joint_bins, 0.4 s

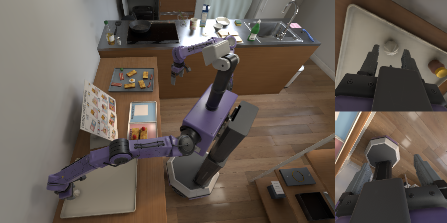R joints 151 53 54 123 -20 -105 91, 379 -191 278, 0 0 -100, 0 -100 0, 94. L joints 119 43 -27 49 24 -63 19, 466 723 60, 8 12 -99, 81 -58 0, 50. Torso joints 669. Base. Camera -46 565 1044, 33 -50 -80, -82 -57 2

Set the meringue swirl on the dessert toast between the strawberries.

128 128 128 128 128 128 128 255 125 128 130 130 127 135 125 136 128 128 128 128
